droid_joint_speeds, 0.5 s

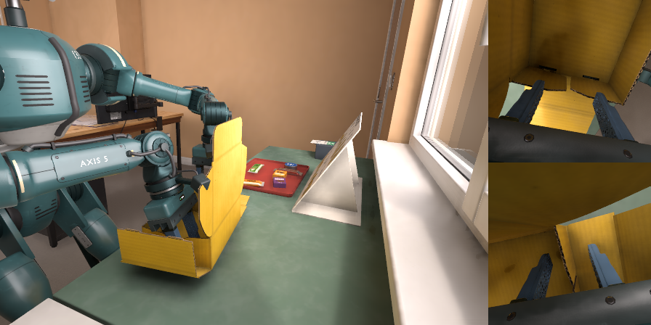R joints 65 31 -81 101 52 -81 66, 497 -95 52, 32 3 -95, 6 -100 -1, 50. L joints 71 37 -81 100 76 -90 -25, 454 138 78, 0 -1 -100, -100 -5 0, 68. Torso joints 354. Base. Camera 722 -514 380, -26 92 -30, 96 28 3

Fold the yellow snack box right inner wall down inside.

[0.13, 0.10, 0.14, 0.18, 0.19, -0.19, -0.01, 0.54, 0.00, 0.00, 0.00, 0.00, 0.00, 0.00, 0.00, 0.41, 0.000, 0.000, 0.000, 0.000]
